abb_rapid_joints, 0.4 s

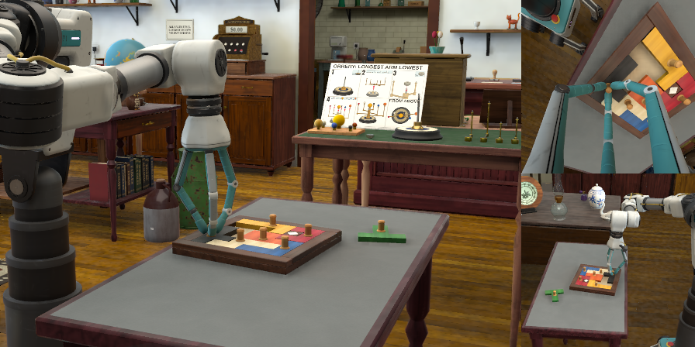R joints 76 49 -78 139 77 -97 89, 435 -119 836, 4 2 -100, 100 -1 4, 10, tips 0 -11 198, 10 6 199, -10 6 199. Torso joints 283. Base. Camera 872 -1248 1166, -29 94 -19, 96 29 0
MoveAbsJ [75.8,48.6,-77.9,138.9,77.0,-96.8,88.7], vmax, fine, tool0;
g_MoveTo 9.8;
Set_thumb [0.0,-10.7,198.2];
Set_index [10.1,6.4,199.0];
Set_middle [-9.5,6.0,198.7];
Set_torso [282.6];
Set_base [0.0,0.0,0.0];

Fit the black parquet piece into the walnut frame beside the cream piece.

MoveAbsJ [76.4,48.7,-77.3,139.2,78.1,-97.2,88.9], vmax, fine, tool0;
g_MoveTo 21.6;
Set_thumb [0.0,-17.4,199.2];
Set_index [15.4,8.8,199.0];
Set_middle [-14.9,8.3,198.6];
Set_base [-0.2,0.0,0.0];
